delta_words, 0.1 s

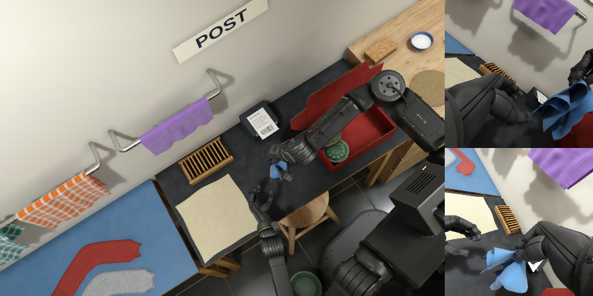R -81 1276 418, -3 100 -4, -88 -1 48, 0, tips 8 35 105, 17 41 105, 4 46 107, -11 39 102, -24 40 91. L -120 1369 345, 38 21 90, 92 0 -39, 33, tips 13 -17 104, 18 -62 105, 3 -62 105, -11 -62 102, -24 -64 92. Base. Camera 1502, -18 92 35, 98 19 0

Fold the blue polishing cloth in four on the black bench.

R up 2 cw 2t506514496i500493497m500493497r500500501l500500500 L right 4 away 2 tipaway 2 ccw 1 tipright 1 close 1t500500500i500499500m500499500r500500500l500500500
